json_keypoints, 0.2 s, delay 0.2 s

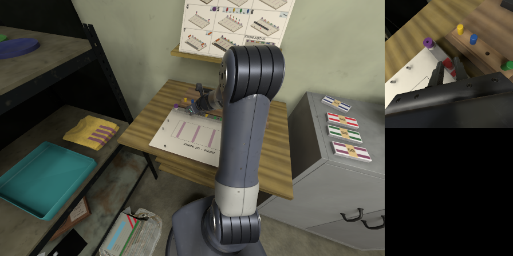R 600 -24 54, 64 31 -70, 42 -91 -1, 25. Base. Camera 16 131 601, 63 -18 -76, -28 -96 0
{"arm": {"points": [523.2, -61.0, 138.7, 590.7, -3.8, 54.5, 609.9, -45.0, 54.2]}, "base": [0.0, 0.0, 0.000]}

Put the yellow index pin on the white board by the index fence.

{"arm": {"points": [525.3, -61.1, 146.9, 592.6, -3.7, 62.6, 611.9, -45.0, 62.2]}}
